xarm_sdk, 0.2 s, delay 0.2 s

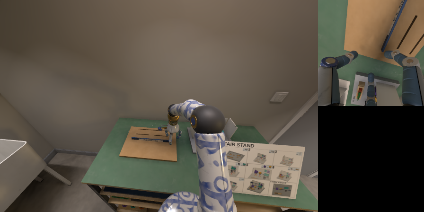R 531 112 977, -5 -2 -100, 97 -22 -5, 72, tips 0 -44 147, 38 22 146, -38 22 147. Base. Camera 27 159 1622, 81 8 -58, 10 -100 0
arm.set_servo_cartesian([530.6, 112.3, 976.7, -177.3, 2.0, 77.4])
arm.set_gripper_position(431)
arm.move_thumb(0.0, -43.6, 146.5)
arm.move_index(38.1, 21.8, 146.5)
arm.move_middle(-38.5, 22.5, 146.8)
base.move(0.0, 0.0, 0.0)

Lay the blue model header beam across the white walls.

arm.set_servo_cartesian([545.9, 191.0, 965.7, -178.0, -0.2, 111.0])
arm.set_gripper_position(432)
arm.move_thumb(0.0, -43.4, 146.5)
arm.move_index(37.9, 22.4, 146.5)
arm.move_middle(-38.7, 22.7, 146.9)
